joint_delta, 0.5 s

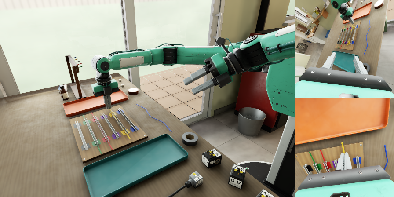R joints 84 65 -78 63 85 -95 -83, 630 -641 36, 0 0 -100, -99 17 0, 1. L joints 128 -3 -106 107 -124 44 35, 493 -258 219, 59 -61 -54, -69 -3 -72, 60. Torso joints 494. Camera 949 102 476, -53 -71 -46, -78 62 -5

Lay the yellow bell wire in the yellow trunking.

R486501500503501513502499
